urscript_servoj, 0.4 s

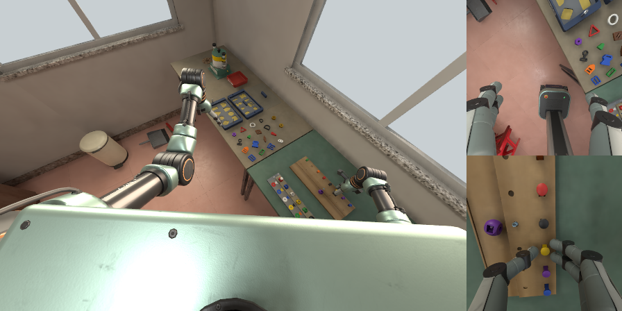R joints -3 38 66 39 -66 40, 368 -541 33, 3 -4 -100, 58 -82 5, 17, tips 0 -18 145, 12 17 147, -12 17 147. L joints 38 -9 70 -8 -108 93, 599 164 261, 0 0 -100, 0 -100 0, 126, tips 0 75 145, 12 -74 147, -12 -74 147. Torso joints 890. Base. Camera 118 1 852, 47 2 -88, 5 -100 0
servoj([-0.0475, 0.6602, 1.1504, 0.6852, -1.1527, 0.6971]) # right
rq_move(220) # right
set_thumb([0.000, -0.018, 0.145]) # right
set_index([0.012, 0.017, 0.147]) # right
set_middle([-0.012, 0.017, 0.147]) # right
servoj([0.6591, -0.1589, 1.2224, -0.1319, -1.8850, 1.6278]) # left
rq_move(0) # left
set_thumb([0.000, 0.075, 0.145]) # left
set_index([0.012, -0.074, 0.147]) # left
set_middle([-0.012, -0.074, 0.147]) # left
set_torso([0.890])
set_base([0.000, 0.000, 0.0000])

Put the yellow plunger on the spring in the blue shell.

rq_move(242) # right
set_thumb([0.000, -0.013, 0.145]) # right
set_index([0.012, 0.012, 0.147]) # right
set_middle([-0.012, 0.012, 0.147]) # right
set_base([0.000, 0.000, -0.0001])
